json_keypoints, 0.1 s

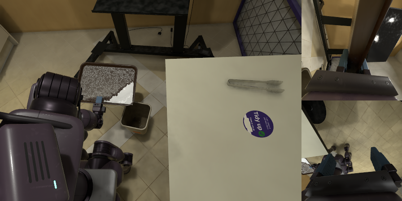R 628 -367 973, 0 1 -100, 0 -100 -1, 94. L 37 566 453, 6 99 12, 9 -12 99, 22. Camera 467 -10 1537, -6 46 -89, 100 1 -7
{"right": {"points": [628.4, -367.5, 1093.2, 627.8, -309.7, 973.6, 628.0, -423.7, 972.8]}, "left": {"points": [30.3, 446.6, 439.6, 38.8, 563.1, 474.2, 35.2, 568.1, 432.8]}}

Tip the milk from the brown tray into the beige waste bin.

{"right": {"points": [628.4, -367.9, 1093.2, 627.8, -310.0, 973.6, 627.9, -424.0, 972.8]}, "left": {"points": [31.4, 446.0, 440.2, 37.7, 563.2, 467.2, 36.1, 566.1, 447.2]}}
